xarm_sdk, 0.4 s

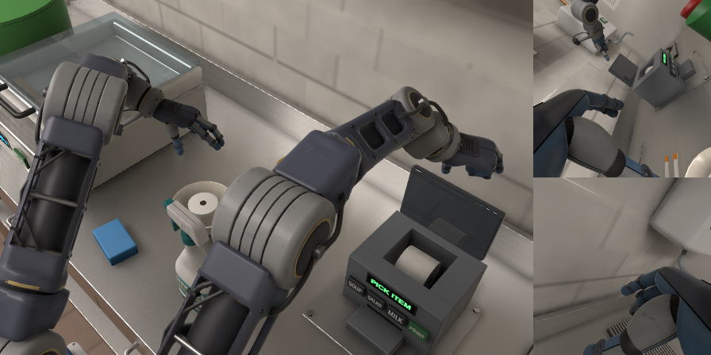R 922 -138 316, 42 1 -91, 50 -84 22, 48, tips 13 -2 105, 12 81 105, 5 37 62, -9 34 55. L 696 333 223, 19 -39 -90, -40 81 -44, 81, tips 13 11 103, 20 -89 104, 5 -90 106, -9 -34 56. Camera 224 -333 922, 51 50 -70, 70 -72 -1
right.set_servo_cartesian([921.7, -137.6, 316.1, 166.2, -20.7, 35.6])
right.set_gripper_position(510)
right.move_thumb(12.5, -2.2, 104.8)
right.move_index(12.2, 80.8, 105.3)
right.move_middle(5.4, 36.8, 62.1)
right.move_ring(-8.6, 33.9, 55.1)
left.set_servo_cartesian([695.7, 332.6, 223.3, -154.0, 0.0, -153.7])
left.set_gripper_position(850)
left.move_thumb(12.6, 11.0, 103.1)
left.move_index(20.1, -89.1, 104.3)
left.move_middle(5.2, -89.6, 105.6)
left.move_ring(-8.6, -33.5, 55.6)

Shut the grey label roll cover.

right.set_servo_cartesian([923.8, -137.2, 277.8, 165.5, -20.7, 36.9])
right.set_gripper_position(506)
right.move_thumb(12.6, -2.2, 104.8)
right.move_index(12.2, 80.7, 105.4)
right.move_middle(5.4, 36.3, 61.5)
right.move_ring(-8.6, 33.9, 54.8)
left.move_thumb(12.7, 11.0, 103.3)
left.move_index(20.1, -89.4, 104.6)
left.move_middle(5.2, -89.4, 105.7)
left.move_ring(-8.6, -33.5, 55.8)
